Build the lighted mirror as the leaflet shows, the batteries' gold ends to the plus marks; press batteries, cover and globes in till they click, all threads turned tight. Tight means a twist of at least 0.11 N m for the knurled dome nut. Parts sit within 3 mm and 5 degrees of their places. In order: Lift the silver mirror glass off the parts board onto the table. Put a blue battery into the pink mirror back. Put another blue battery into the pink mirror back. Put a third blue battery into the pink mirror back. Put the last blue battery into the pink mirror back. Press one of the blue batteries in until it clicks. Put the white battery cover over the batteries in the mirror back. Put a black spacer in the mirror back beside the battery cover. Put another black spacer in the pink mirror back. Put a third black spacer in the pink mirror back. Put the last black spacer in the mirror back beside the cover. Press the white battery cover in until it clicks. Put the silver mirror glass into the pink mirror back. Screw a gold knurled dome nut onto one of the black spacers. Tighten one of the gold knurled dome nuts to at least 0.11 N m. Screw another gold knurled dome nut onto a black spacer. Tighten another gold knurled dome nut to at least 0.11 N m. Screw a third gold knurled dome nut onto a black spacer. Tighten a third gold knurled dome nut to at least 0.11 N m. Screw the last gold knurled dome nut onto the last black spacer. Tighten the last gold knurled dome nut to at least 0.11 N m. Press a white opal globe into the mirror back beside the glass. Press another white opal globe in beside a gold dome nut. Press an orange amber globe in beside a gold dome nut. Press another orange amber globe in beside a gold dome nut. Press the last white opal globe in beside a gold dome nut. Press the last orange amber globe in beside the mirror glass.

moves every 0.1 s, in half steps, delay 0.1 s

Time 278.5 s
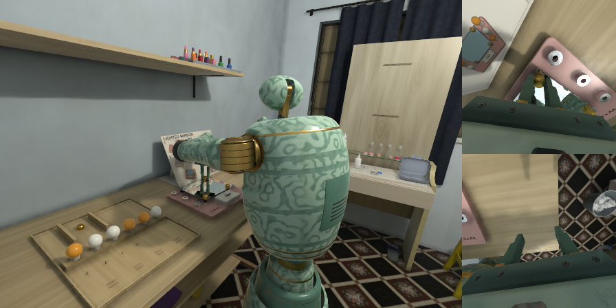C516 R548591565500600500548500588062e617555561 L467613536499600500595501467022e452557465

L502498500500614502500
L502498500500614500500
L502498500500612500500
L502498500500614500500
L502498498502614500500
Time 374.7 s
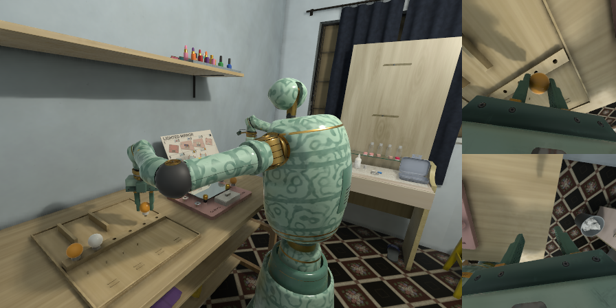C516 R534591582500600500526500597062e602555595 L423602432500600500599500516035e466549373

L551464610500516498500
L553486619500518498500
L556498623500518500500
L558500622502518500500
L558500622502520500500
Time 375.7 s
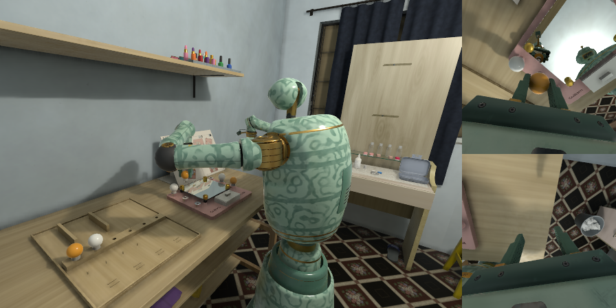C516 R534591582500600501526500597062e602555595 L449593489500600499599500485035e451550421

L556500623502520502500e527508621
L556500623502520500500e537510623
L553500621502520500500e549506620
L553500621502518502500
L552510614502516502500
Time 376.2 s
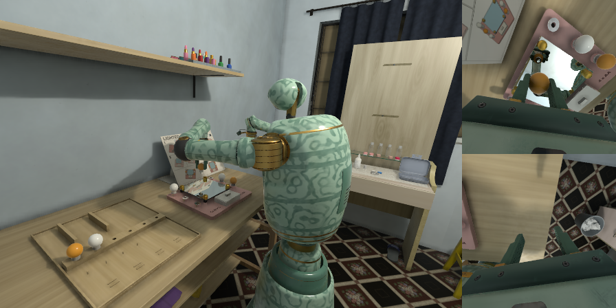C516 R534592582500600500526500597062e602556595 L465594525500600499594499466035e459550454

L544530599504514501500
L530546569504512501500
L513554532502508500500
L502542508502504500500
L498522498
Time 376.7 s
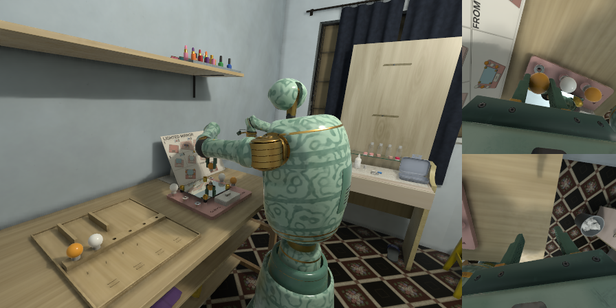C516 R534592582500600500526500597062e602556595 L475600546500600499590500456035e474554474

hold
hold
hold
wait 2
L501506496500500502500
L503514495
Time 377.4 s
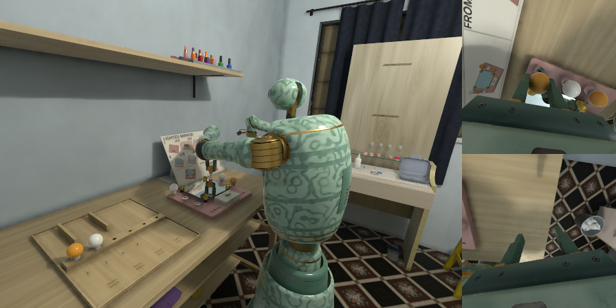C516 R534591582500600500526500597062e602556595 L474605546500600500589500455035e474556474

L503516495
L502514498
L502516498
L502520500
L500520500
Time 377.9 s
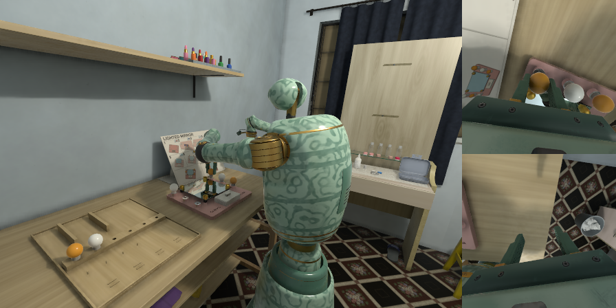C516 R534591582500600500526500597062e602556595 L475609546499600500589501455035e474559473

L500518500
L500516498
L500522498
L500526498
L500528498
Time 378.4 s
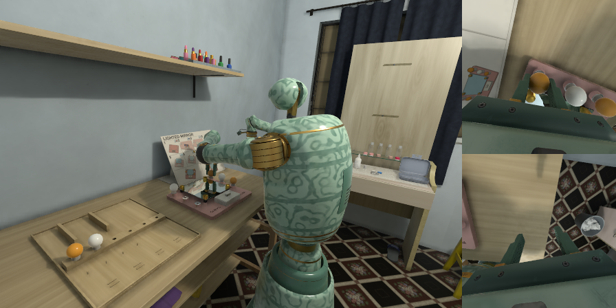C516 R534591582500600501526500597062e602555595 L475611546499600501589501455035e475560473

L500530498
L500532498
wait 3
L500524498
L500516498
L500508498
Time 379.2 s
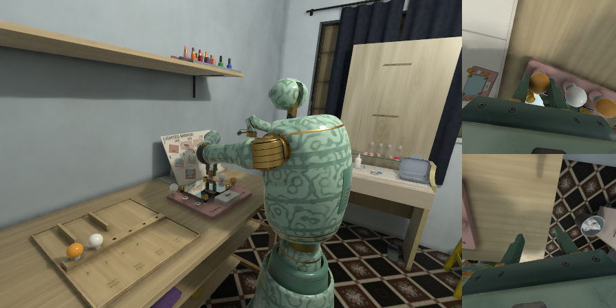C516 R534591582500600500526500597062e602556595 L475611546499600500589501455035e475560473

L500502498
L500498498
hold
L500496498
L500494498
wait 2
L500496498
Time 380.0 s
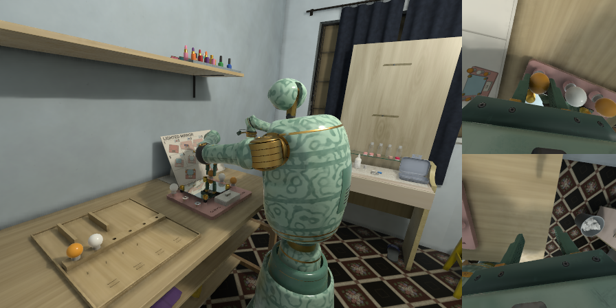C516 R534591582500600500526500597062e602555595 L475611546499600500589501455035e475560473

L500498498500500500513
hold
L500498498
L502486500
L502472500
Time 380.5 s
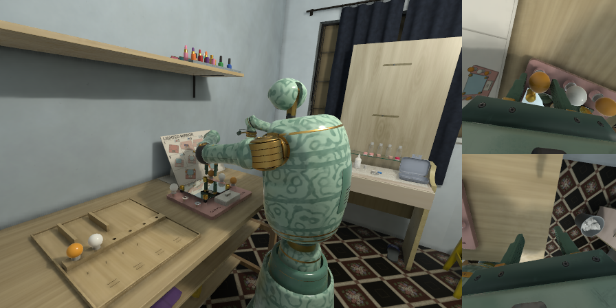C516 R534591582500600500526500597062e602555595 L475611546499600500589501455048e475560473

L502464500
L499464496
L495468487
L486470474500498500500
L471482443500490500500
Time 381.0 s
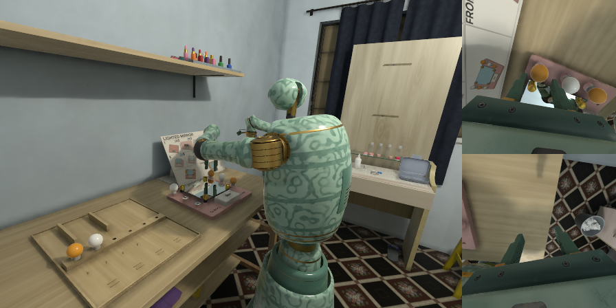C516 R534591582500600500526500597062e602556595 L474602544499600500589501455048e473556472

L456494413500482500500
L445500391500472500500
L444500383498464498500
L443500380498456498500
L441500380498450498500e462494382
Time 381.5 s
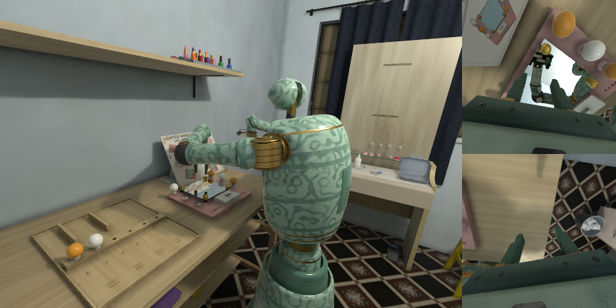C516 R534591582500600500526500597062e602556595 L463601523498600501596502473048e458555450

L441500380498448498500e472494383
L441500380498448498503e480492383
L441500382500448498500
L439498382500448500500
L439498380498446500500
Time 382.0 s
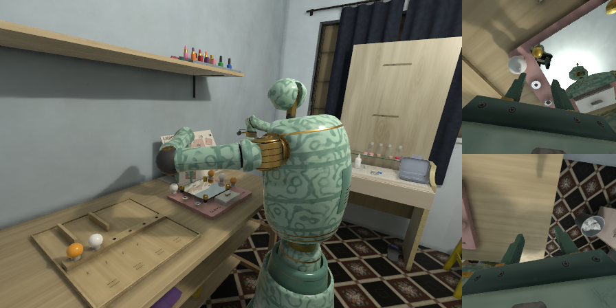C516 R534592582500600500526500597062e602556595 L447601491499600500598500519051e451553419

L441500380498446498500
L441500380498448498500
L441500382498448500500
L441500382498448500500
L441500380500448500500
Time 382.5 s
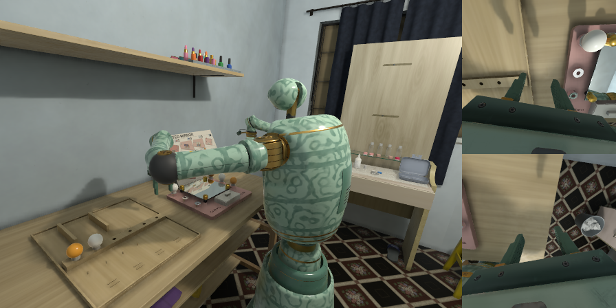C516 R534591582500600500526500597062e602556595 L430601457500600500575500566051e455549391

L441498382500448500500
L442498384498448500500
L440498384498448500500
L440500384498448502500
L442500384500450502500
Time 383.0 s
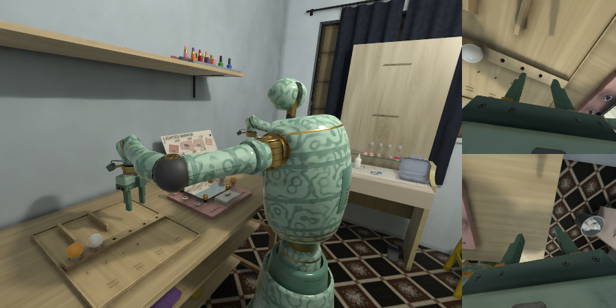C516 R534591582500600500526500597062e602556595 L414601426500600500535500594051e464547375

L444498383500454502500
L444498387498460500500
L450500403498468500500
L464510430498480500500
L479518460498488502500
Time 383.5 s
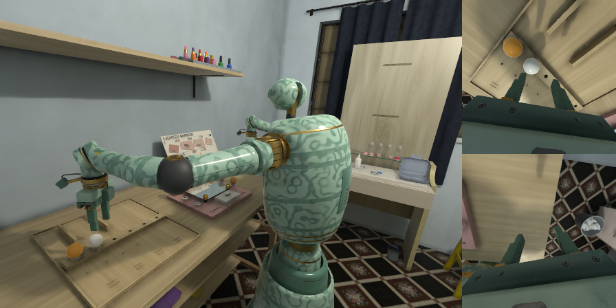C516 R534591582500600500526500597062e602556595 L400601399501600501501499600051e467546370

L490514484
hold
L500500500
hold
hold
hold
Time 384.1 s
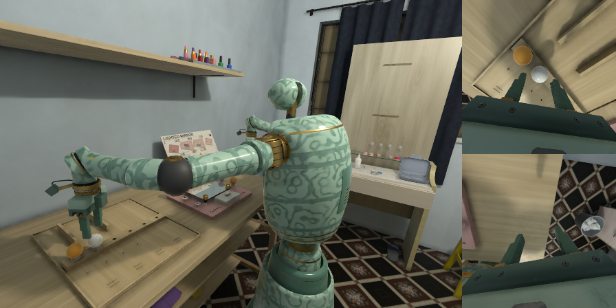C516 R534591582500600500526500597062e602556595 L397603393500600500495500600051e467547371

L503514503
L503530503
L502538502
L502536502
L502530502
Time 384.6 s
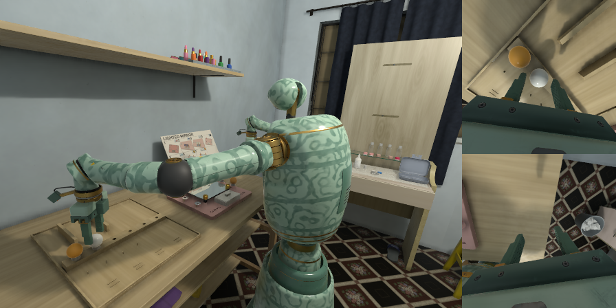C516 R534591582500600500526500597062e602556595 L398610394500600500495500600051e467548371

L502522500
L500512500
hold
hold
hold
L502498498500500500460
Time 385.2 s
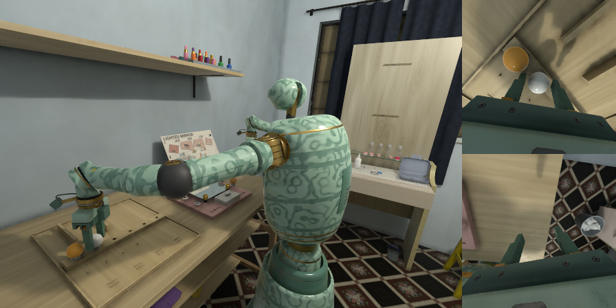C516 R534591582500600500526500597062e602556595 L398614394500600500495500600051e467550371

L502498498500500500460
L500498500500500500463
hold
L502488502
L507468505500502500500
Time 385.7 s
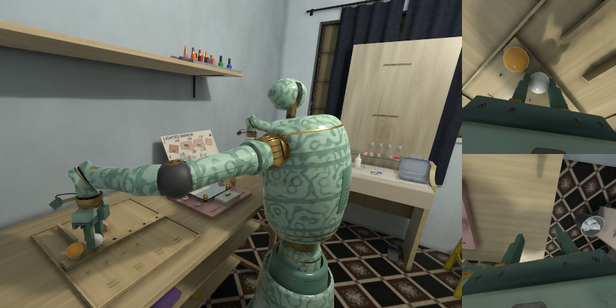C516 R534591582500600500526500597062e602556595 L398614394500600500495500600036e466550371

L513438513500510500500
L522412526502524500500
L542414544500540498500
L567436569500554498500
L583464586500564498500
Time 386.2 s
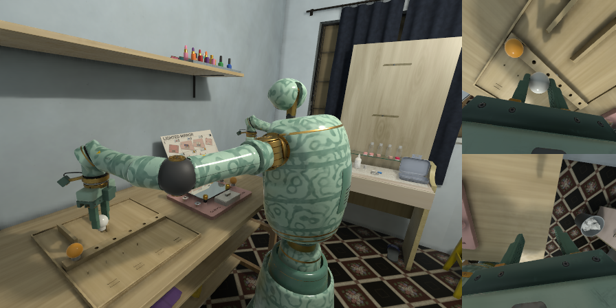C516 R534591582500600500526500597062e602556595 L401600398499600500507500600036e469546368

L591486597502568498500
L593498598502568498500
L596500600502570498500
L595500598500570498500e482498520
L595502598500570498500
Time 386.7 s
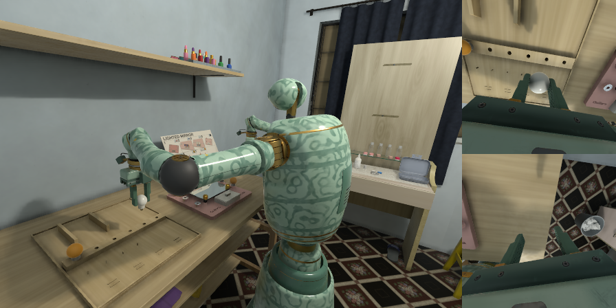C516 R534591582500600500526500597062e602556595 L426593424499600500566501575036e470545367

L594500600502570498500
L596502602501570496500
L594500600502568498500
L593500598502568498500
L588510591502566498500
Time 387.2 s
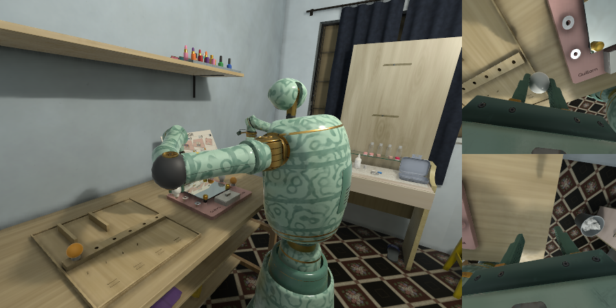C516 R534591582500600500526500597062e602556595 L450593450499600500598501521036e461547379

L577528579500560498500
L555544555502548500500
L528550526502532500500
L510540506502518500500
L502520500
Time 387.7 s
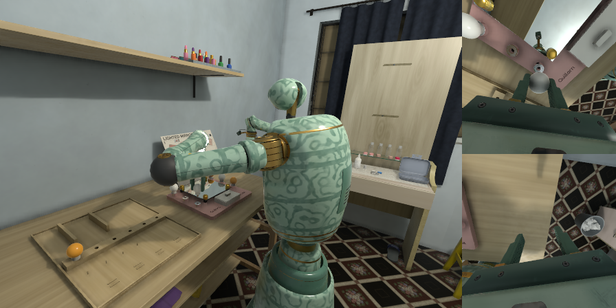C516 R534592582500600500526500597062e602556595 L466600467500600500597500476036e454554396

L500504500500502500500
hold
hold
hold
L500506498
L498514498500500502500
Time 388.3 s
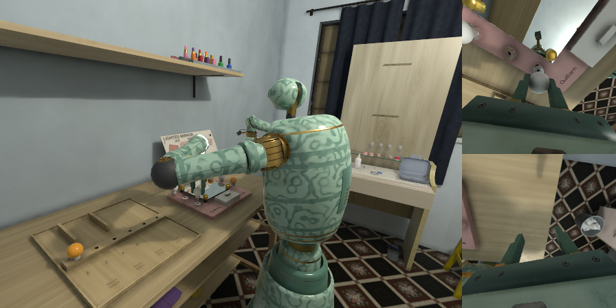C516 R534591582500600500526500597062e602556595 L467604468500600500596500470036e454556396

L498516498
L500516500
L502518500
L502520500
L500520500
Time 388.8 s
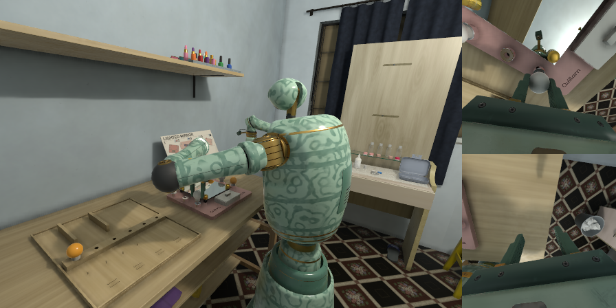C516 R534591582500600500526500597062e602556595 L466608468499600500596501470036e455558396

L500520500
L500518500
L500520500
L500524500
L500528500
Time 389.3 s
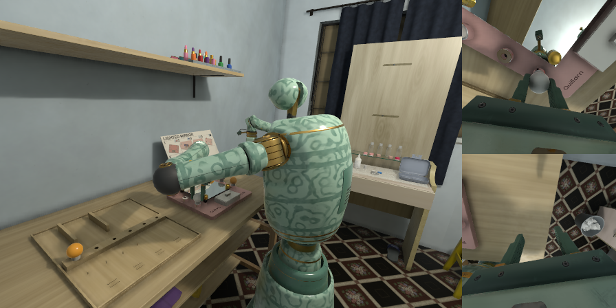C516 R534591582500600501526500597062e602555595 L466611468499600500596501470036e456560396

hold
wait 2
L500522500
L500514500
L500508500
L500502500
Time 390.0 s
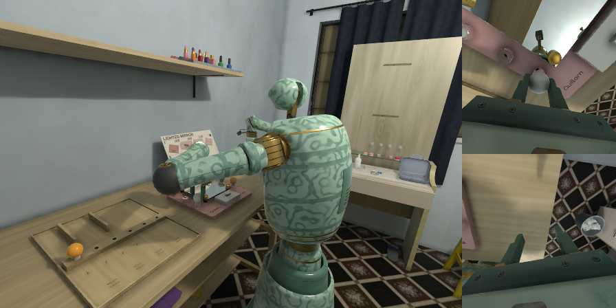C516 R534592582500600500526500597062e602556595 L466611468499600500596501470036e456560396

L500498500
hold
L500496500
L500494500
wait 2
L500496500
L500498500500500500512
hold
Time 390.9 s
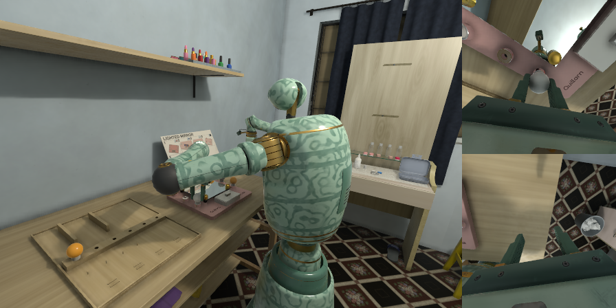C516 R534591582500600500526500597062e602555595 L466611468499600500596501470036e456560396

hold
hold
L502498500
L502486500
L502472500
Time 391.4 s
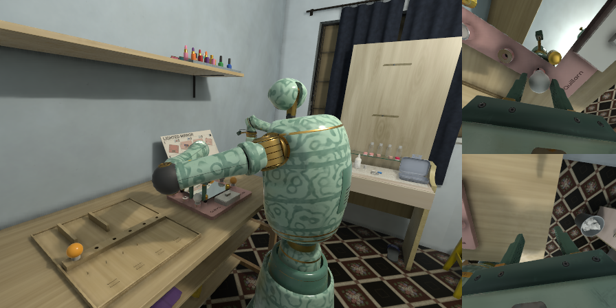C516 R534591582500600500526500597062e602555595 L466611468499600500596501470048e455559396

L500464500
L500464498
L492468490500498500500
L481472478500494500500
L459482452500486498500
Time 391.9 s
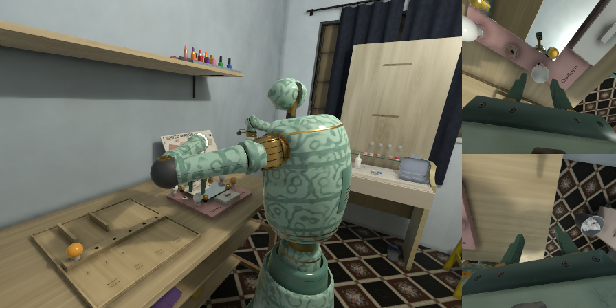C516 R534591582500600500526500597062e602556595 L465602466499600500596501471048e455554395

L437494428500474500500
L423500411500458500500
L415500402500448500503
L412500401498444500500
L411500401498442500500
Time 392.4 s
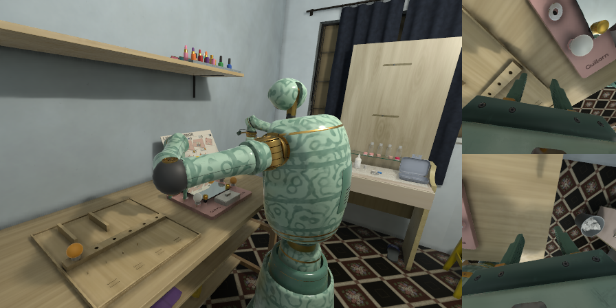C516 R534591582500600500526500597062e602556595 L449601448500600501600500500048e463550376

L413500403500440500500
L412500401500440500500
L413498403498442502500
L411498401498440502500
L413500403498440500500
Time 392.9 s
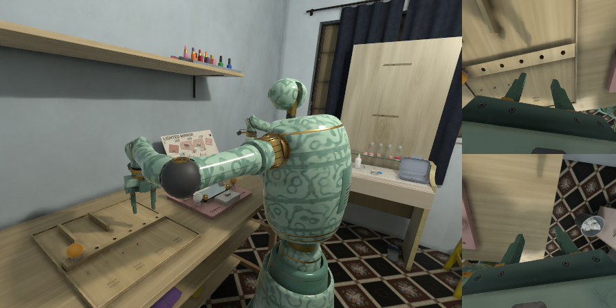C516 R534591582500600500526500597062e602556595 L423601419500600500583500556051e471546365

L413500403498442500500
L413500403498442502500
L413500404498442502500
L416500408498446502500
L425502420498454502500
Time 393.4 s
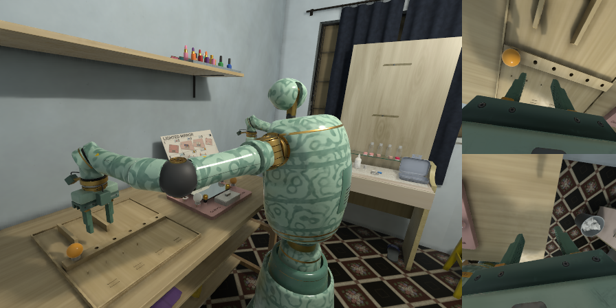C516 R534591582500600500526500597062e602556595 L400601393501600501542499591051e469547368

L447510444498466502500
L468518468498478500500
L485516487
L496506499
hold
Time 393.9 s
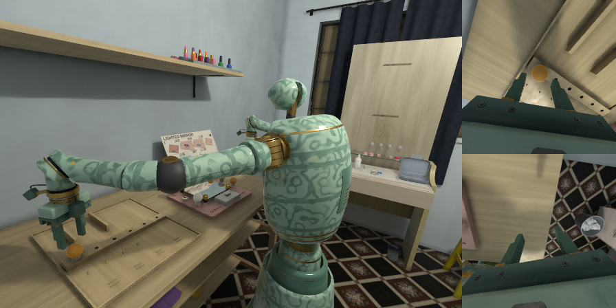C516 R534591582500600500526500597062e602556595 L390604382501600501521499598051e462550378

hold
hold
hold
hold
L500514502
L499530504
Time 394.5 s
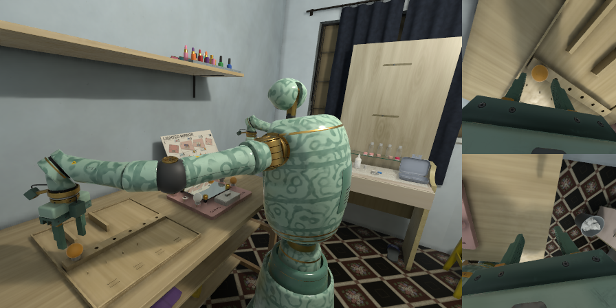C516 R534591582500600500526500597062e602556595 L390604382500600500521500598051e462550377

L499538504
L500536502
L502530500
L502522500
L500510500
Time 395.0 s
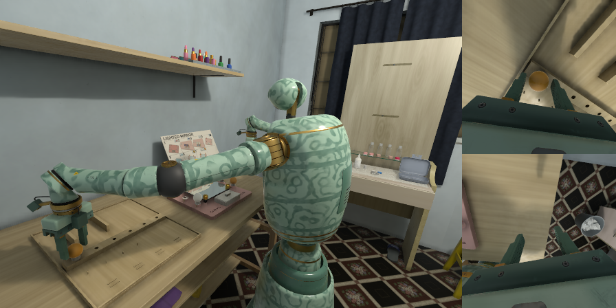C516 R534591582500600500526500597062e602556595 L390613383501600500521500598051e462553379

hold
L500500500
hold
L502500500500500502460
L502498500500500502460
L502498498500500500460
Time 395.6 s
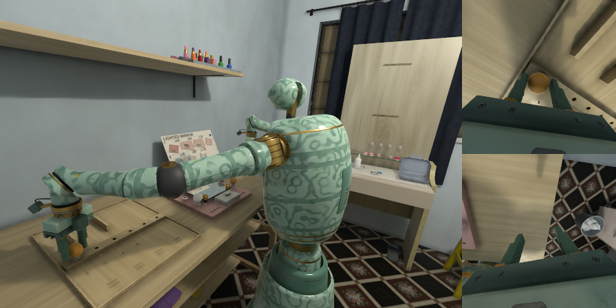C516 R534591582500600500526500597062e602556595 L390614383500600500521500598036e462553378

L500498500500500500490
L500496502500500500490
L503478505500500500490
L508454510500504500500
L515424521500512500500
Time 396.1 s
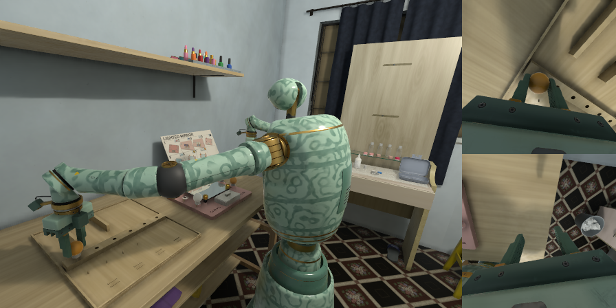C516 R534591582500600500526500597062e602556595 L390611383500600500521500598036e462553378

L524406536500522500500e509466477
L541424565502534498500e519468473
L559452591502544498500e515484476
L569478608500550498500e513496483
L573492615500554498500
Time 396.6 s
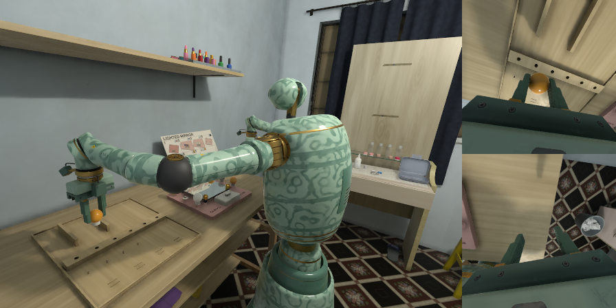C516 R534591582500600500526500597062e602555595 L400594399499600500548501588036e467546371

L573500617502554498500
L573500617502554498500
L573500615502554498500
L573502615502554498500
L573502615502554498500
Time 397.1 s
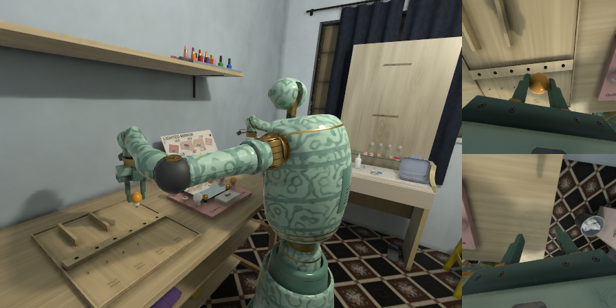C516 R534591582500600500526500597062e602555595 L417593427499600499581501559036e465547373

L573500615502554498500
L575500617500556500500
L573500615500554500500
L573500615502554500500
L570504612502552498500
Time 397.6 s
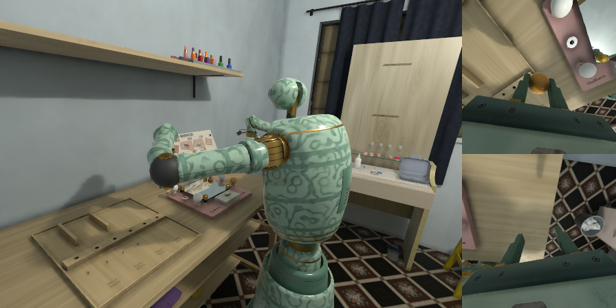C516 R534591582500600500526500597062e602555595 L437594460499600499600501508036e457551389

L563520599502548500500
L550538579502540500500
L528548545502526500500
L510548516500516500500
L502530502
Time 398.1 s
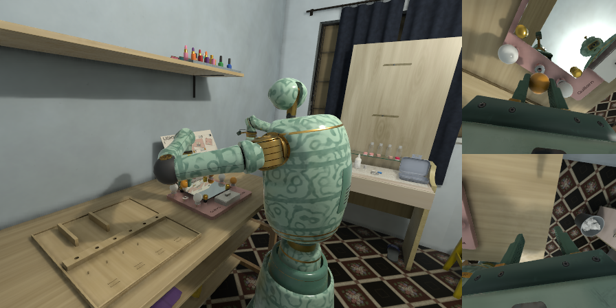C516 R534592582500600500526500597062e602555595 L450602480499600500596501473036e452557408

L502510498
hold
hold
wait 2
L502506498
L501512496
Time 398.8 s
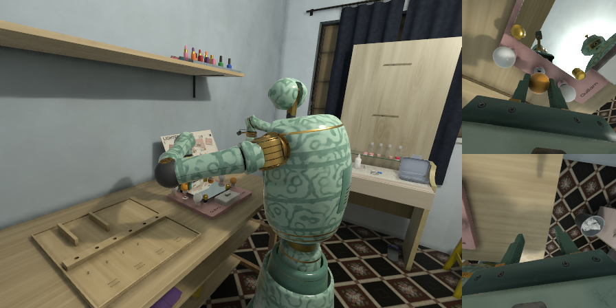C516 R534591582500600500526500597062e602555595 L450605480499600500596501471036e453560408

L502516498502502500500
L502516500
L502518498
L502518498
L500518500
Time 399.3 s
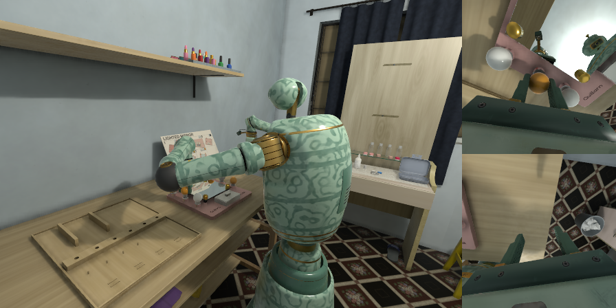C516 R534591582500600500526500597062e602555595 L450609480499600500595501470036e454563407

L502518500
L502516500
L502522498
L502526498
L502530498
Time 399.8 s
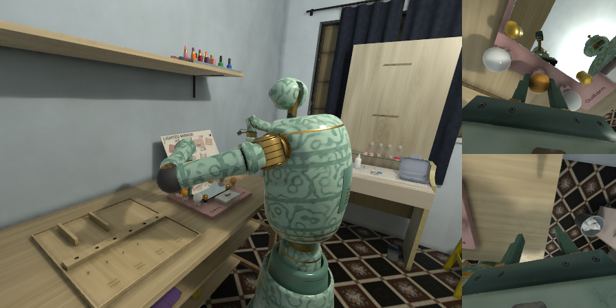C516 R534591582500600500526500597062e602555595 L450611480499600501596502470036e454564407

hold
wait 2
L500522498
L500514498
L500508498
L500502500
